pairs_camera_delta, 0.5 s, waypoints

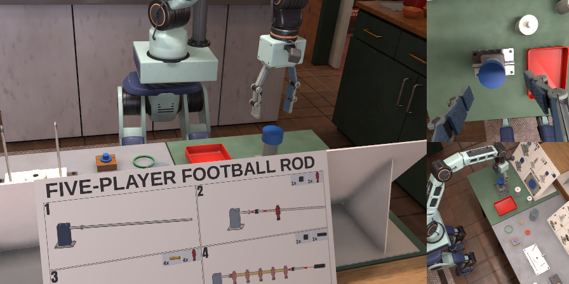R 149 -87 1172, -8 87 49, -88 17 -44, 85. Camera 686, 7 -87 -50

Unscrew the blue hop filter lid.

position x=+6 y=+21 z=+12 rotation rx=-0.1 ry=+0.1 rz=-0.3
